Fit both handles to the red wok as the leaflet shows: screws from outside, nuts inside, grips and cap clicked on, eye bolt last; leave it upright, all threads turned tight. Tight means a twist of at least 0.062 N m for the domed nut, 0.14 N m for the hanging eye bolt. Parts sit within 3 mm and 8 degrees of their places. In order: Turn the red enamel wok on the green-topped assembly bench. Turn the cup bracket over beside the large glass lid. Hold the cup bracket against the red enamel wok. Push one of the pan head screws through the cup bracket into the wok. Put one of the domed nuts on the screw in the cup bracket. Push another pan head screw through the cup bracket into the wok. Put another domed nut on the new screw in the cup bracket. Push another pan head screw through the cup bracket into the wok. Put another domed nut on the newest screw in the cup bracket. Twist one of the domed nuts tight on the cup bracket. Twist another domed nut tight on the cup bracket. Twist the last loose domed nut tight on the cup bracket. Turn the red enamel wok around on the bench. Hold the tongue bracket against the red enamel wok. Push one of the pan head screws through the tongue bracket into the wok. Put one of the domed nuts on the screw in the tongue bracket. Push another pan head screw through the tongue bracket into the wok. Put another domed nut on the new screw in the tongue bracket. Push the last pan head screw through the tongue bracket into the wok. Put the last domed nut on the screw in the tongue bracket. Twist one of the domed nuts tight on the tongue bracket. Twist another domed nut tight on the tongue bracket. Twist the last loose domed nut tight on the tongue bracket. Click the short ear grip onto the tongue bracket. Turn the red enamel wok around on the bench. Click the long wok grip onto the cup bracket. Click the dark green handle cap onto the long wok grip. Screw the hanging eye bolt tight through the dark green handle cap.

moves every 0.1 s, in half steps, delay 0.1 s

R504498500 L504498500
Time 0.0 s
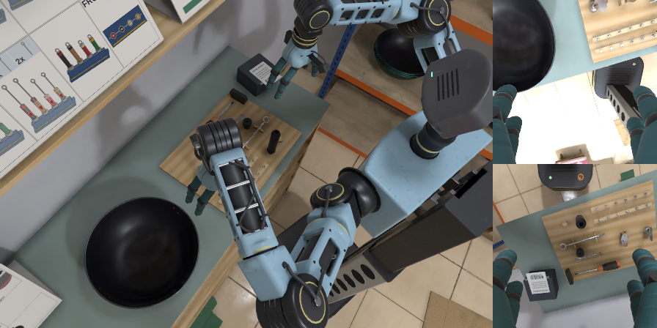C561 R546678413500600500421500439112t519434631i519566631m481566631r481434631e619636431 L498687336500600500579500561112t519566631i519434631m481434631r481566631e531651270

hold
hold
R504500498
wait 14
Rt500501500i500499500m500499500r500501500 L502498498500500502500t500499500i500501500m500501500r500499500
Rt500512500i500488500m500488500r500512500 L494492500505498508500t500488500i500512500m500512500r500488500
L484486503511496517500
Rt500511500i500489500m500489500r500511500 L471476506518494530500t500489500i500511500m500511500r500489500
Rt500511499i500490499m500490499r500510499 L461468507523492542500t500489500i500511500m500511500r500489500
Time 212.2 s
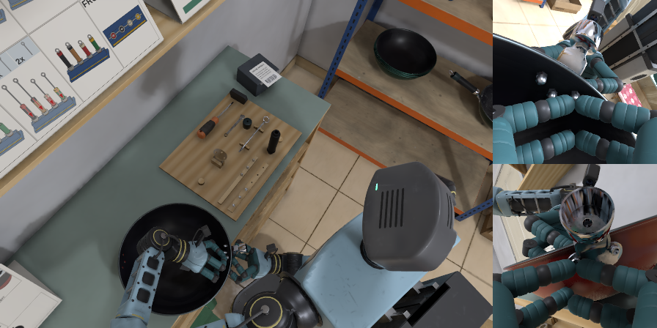C561 R506755309405468496486532594000t519493609i519509609m481501608r481491619e628741304 L505754308582557491531443424001t519508609i519491609m481493609r481508609e461690244

Li500496500m500495500
hold
hold
hold
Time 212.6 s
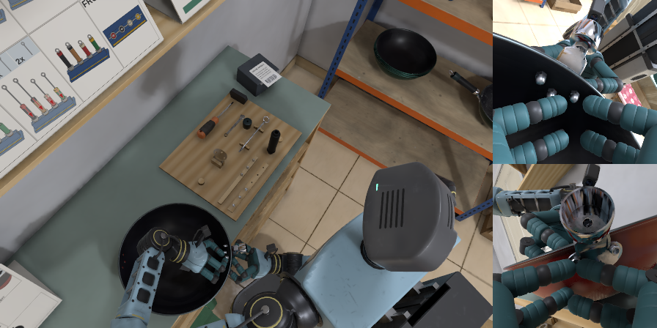C561 R506755309405468496486532594000t519493609i519509609m481501608r481491619e628741304 L505754308582557491531443424012t519514609i519486609m481487609r481513609e461690244

L502496498478492500500e495494514
L502490494438476501500i500500501
L505484492398462500500
L507480493372452498500
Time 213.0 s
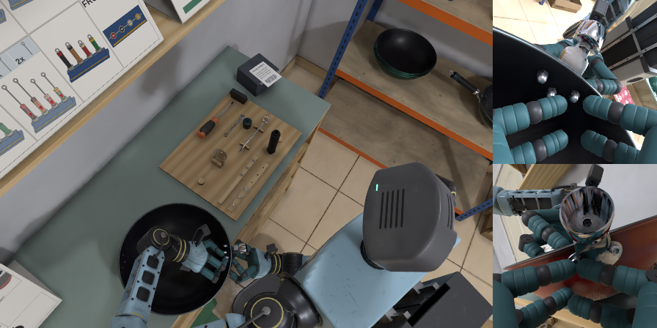C561 R506755309405468496486532594000t519493609i519509609m481501608r481491619e628741304 L505753307582556488534436431012t519514609i519486609m481486609r481514609e460690245

L508480495362448493500
L510478499360444491500
L512478501360442491500
L511478507362438491500
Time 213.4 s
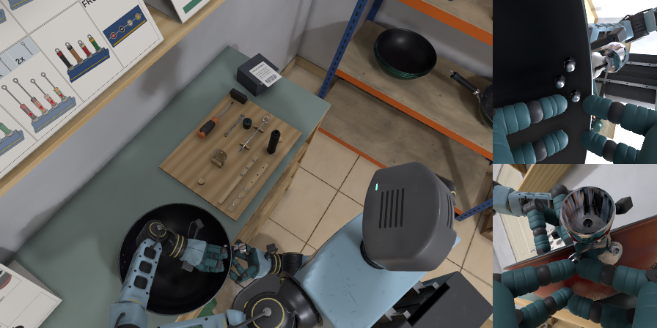C561 R506755309405468496486532594000t519493609i519509609m481501608r481491619e628741304 L506750306588542477541409491012t519514609i519486609m481486609r481514609e459692252

L511482511362436493500e500496494
L509484515364434495500
L507488517364434497500
L505490518363436501500
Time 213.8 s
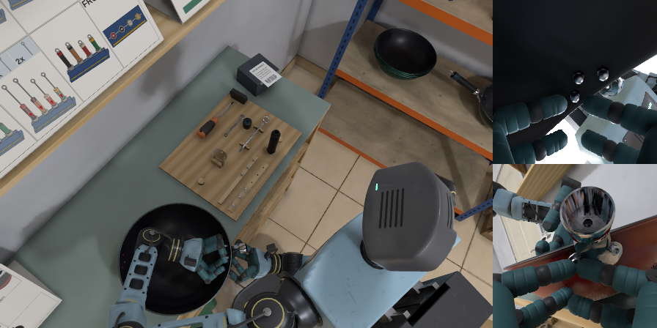C561 R506755309405468496486532594000t519493609i519509609m481501608r481491619e628741304 L508746308597520488522439576012t519514609i519486609m481486609r481514609e459692252

L504494522363438501500
L502498522363440501500
L500502522364438495500
L496506520366434489500
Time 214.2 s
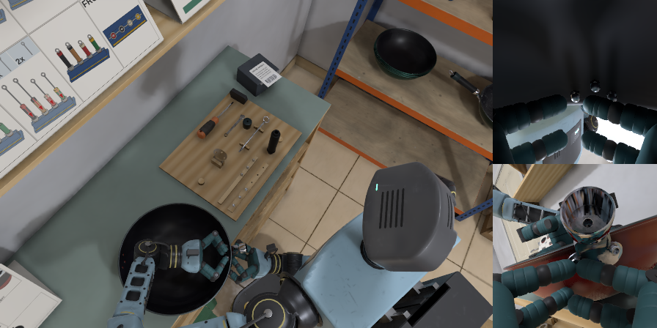C561 R506755309405468496486532594000t519493609i519509609m481501608r481491619e628741304 L508745311598518506494500600012t519514609i519486609m481486609r481514609e460690246

L495510518369432485500
L493514513371432485500
L493516509371434487500
L493518507368438489500
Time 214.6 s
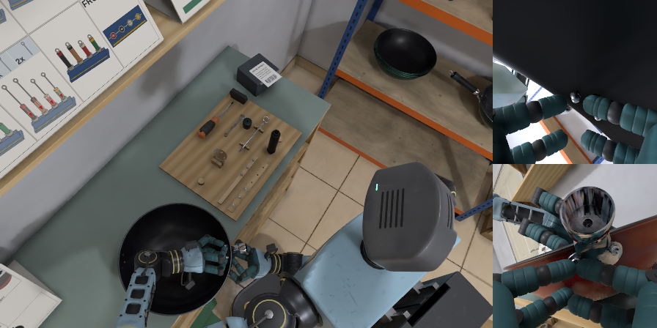C561 R506755309405468496486532594000t519493609i519509609m481501608r481491619e628741304 L507747315593526527463572558012t519514609i519486609m481486609r481514609e462687239

L494518504366442489500
L494518500366444489500
L494518496365448487500e491486511
L497518492363452483500
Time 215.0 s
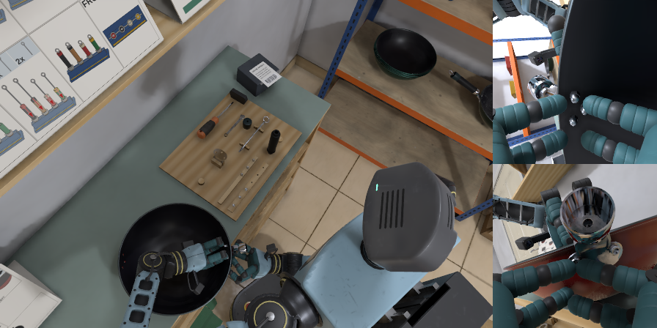C561 R506755309405468496486532594000t519493609i519509609m481501608r481491619e628741304 L506751316585543531461590482012t519514609i519486609m481486609r481514609e464685235

L497518488363452479500
L499516484363448479500
L502512480365444485500
L504506476364444493500
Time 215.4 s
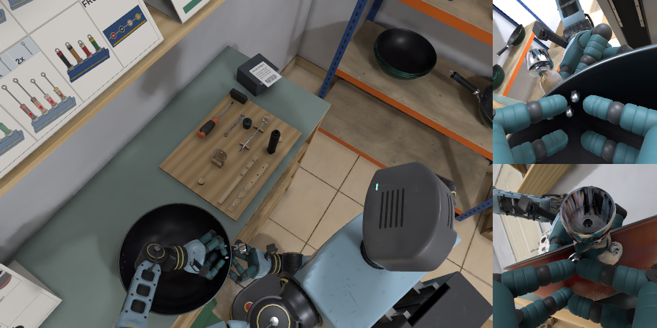C561 R506755309405468496486532594000t519493609i519509609m481501608r481491619e628741304 L505754314583552519480560423012t519514609i519486609m481486609r481514609e461684240

L504502480386452501500
L505500486426470502500
hold
hold
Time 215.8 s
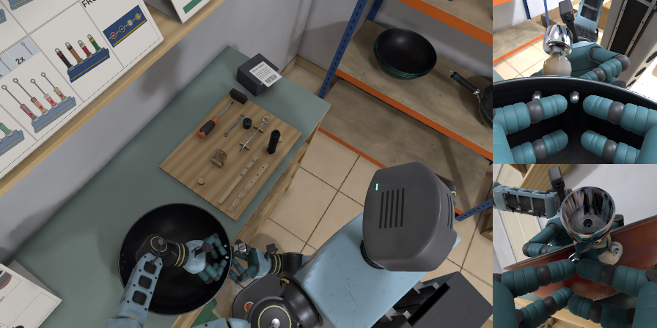C561 R506755309405468496486532594000t519493609i519509609m481501608r481491619e628741304 L505755310582557504511491401012t519514609i519486609m481486609r481514609e460683244

hold
hold
L500500502496502500500t500495500i500505499m500505500r500495500
L500500502494506500500
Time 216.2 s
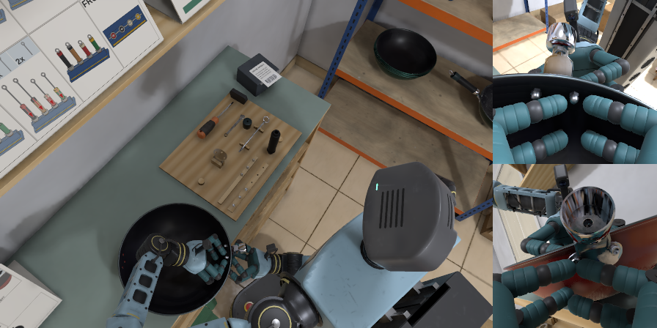C561 R506755309405468496486532594000t519493609i519509609m481501608r481491619e628741304 L505755310582557502513486402012t519514609i519486609m481486609r481514609e460682244

Lt500495500i500505500
Lt500495500i500505500m500505500r500495500
Lt500495500i500505500m500505500r500495500
Lt500497500i500505500m500505500
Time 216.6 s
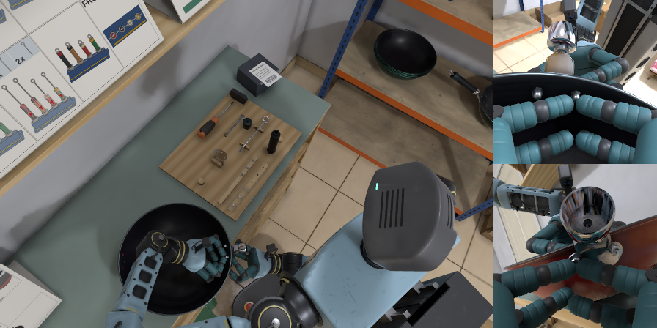C561 R506755309405468496486532594000t519493609i519509609m481501608r481491619e628741304 L505755310582557499510483402000t519508609i519492609m481492609r481508609e459682247

Lt500498498i500503498m500503498r500497498
Li500504496m500502497r500498497
Li500503496
L502500500502502500500t500496497i500505496m500504497r500496497
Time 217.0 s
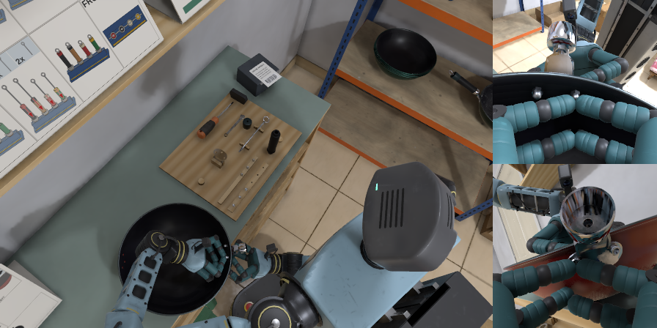C561 R506755309405468496486532594000t519493609i519509609m481501608r481491619e628741304 L505755310582557499510483402000t519508609i519493609m481493608r481506608e459682247

L502500502514506499500
L502500504528512498500
L504500506540516499500t500495497i500507496m500505497r500495497
L504500506546518500500
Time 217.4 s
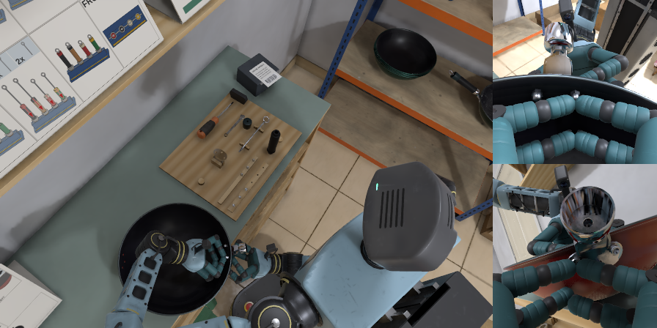C561 R506755309405468496486532594000t519493609i519509609m481501608r481492619e628741304 L505755311583556501506492400000t519507609i519492609m481494608r481506608e459683246

L503500508548518500500t500494496i500508494m500506495r500494495
L505500508548520498500
L505500506546520500500i500509493m500507495r500493495
L505498506546520500500
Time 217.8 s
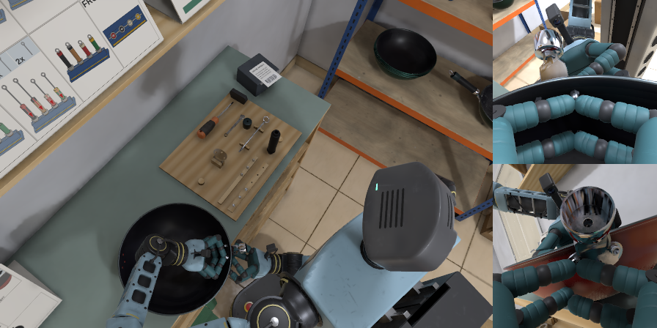C561 R506755309405468496486532594000t519493609i519509609m481501608r481492619e628741304 L505755312583555507496519402000t519507609i519492609m481494608r481505607e460684244

L505498506546520502500t500493495i500511492m500508494r500492494
L505496506546520504500
L505496506548520504500t500492494i500512491m500509493r500491493
L505496506548518506500
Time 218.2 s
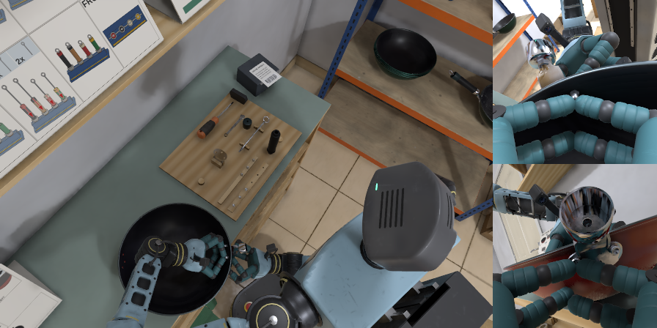C561 R506755309405468496486532594000t519493609i519509609m481501608r481491619e628741304 L505755313584553511485542411000t519507609i519492609m481494608r481505607e460684243

L506496504548518506500i500513490m500510492r500490492
L506494504548518506500
L506494504548518506500t500491493i500514488m500511491r500489491
L506494504548516504500
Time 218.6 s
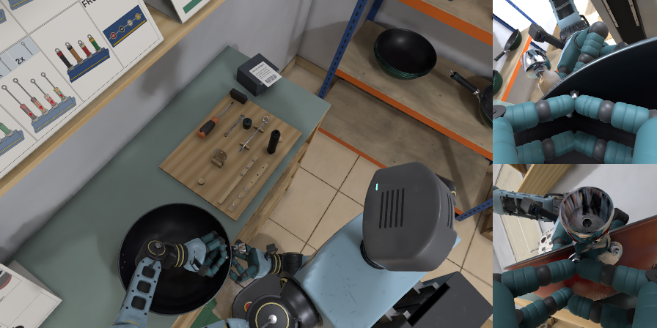C561 R506755309405468496486532594000t519494609i519509609m481501608r481491619e628741304 L505754315584552516476561425000t519507609i519492609m481495607r481505607e461685241

L506494502548516504500t500490492i500515487m500512490r500488490
L508494503548516504500
L508494503548516504500i500516486m500513489r500487489
L508494503548516504500
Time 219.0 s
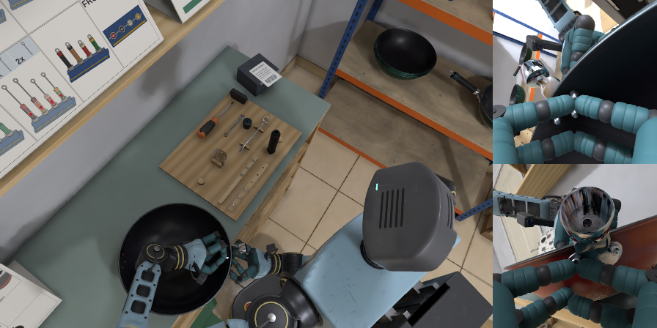C561 R506755309405468496486532594000t519494609i519509609m481501608r481491619e628741304 L505753316584549522468580449000t519507609i519492609m481495607r481505607e462685239

L508494501548518504500t500489491i500517485m500514488r500487488
L508492501546518504500
L508492501546520502500t500488490i500518484m500514487r500486487
L508494501544518502500
